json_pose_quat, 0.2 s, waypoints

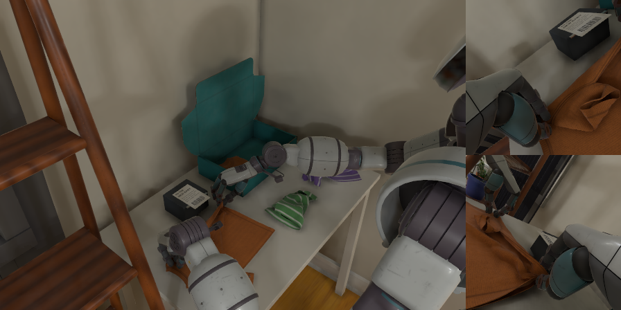R 747 25 37, 22 35 -91, 49 77 41, 0, tips 23 52 152, 30 70 154, 6 67 153. L 677 309 25, 0 -1 -100, -100 6 0, 5, tips 21 -45 153, 30 -71 155, 6 -71 155. Base. Camera 7 776 999, 55 -60 -58, -74 -67 -1
{"right": {"position": [0.747, 0.025, 0.037], "rotation": [0.059, 0.275, 0.938, 0.202], "gripper": 0.000, "thumb": [0.023, 0.052, 0.152], "index": [0.030, 0.070, 0.154], "middle": [0.006, 0.067, 0.153]}, "left": {"position": [0.677, 0.309, 0.025], "rotation": [0.001, 0.686, -0.728, 0.004], "gripper": 0.005, "thumb": [0.021, -0.045, 0.153], "index": [0.030, -0.071, 0.155], "middle": [0.006, -0.071, 0.155]}, "base": [0.000, 0.000, 0.000]}

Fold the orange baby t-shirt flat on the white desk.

{"right": {"rotation": [0.060, 0.277, 0.937, 0.202], "thumb": [0.024, 0.069, 0.145], "index": [0.029, 0.055, 0.148], "middle": [0.006, 0.062, 0.151]}, "left": {"rotation": [0.001, 0.687, -0.727, 0.004]}}
